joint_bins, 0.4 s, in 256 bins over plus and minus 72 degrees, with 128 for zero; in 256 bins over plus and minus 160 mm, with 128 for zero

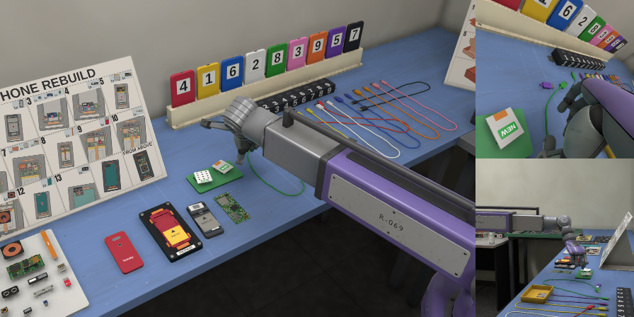R joints 31 88 124 -34 -71 66, 585 -420 53, 0 -1 -100, 0 -100 1, 19, tips 17 21 105, 17 75 105, 6 36 86, -8 31 78, -18 33 71. Torso joints 592. Base. Camera 363 553 851, 18 -75 -63, -96 -26 3

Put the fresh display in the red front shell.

122 127 173 123 103 165 52 128 128 128 128 128 128 128 128 128 128 128 128 128 128 128 128 128 128 128
